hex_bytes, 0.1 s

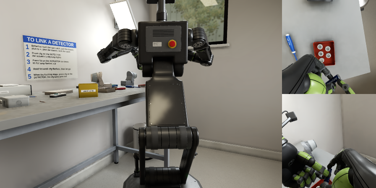R 83 -31 1666, -70 70 12, 16 0 99, 24, tips 15 20 125, 15 74 126, 6 44 74, -10 40 66, -21 39 60. L 69 -14 1673, 89 43 -16, 42 -90 -7, 1, tips 16 -35 124, 17 -58 125, 7 -45 63, -10 -43 56, -22 -42 51. Base. Camera 988, 0 12 99, 100 1 0

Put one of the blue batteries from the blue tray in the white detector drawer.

7F1803816800800800C08800800800800800800800800800800800800800800800800800800800800800FE7800800800800800800800800800800800800800800800800800800
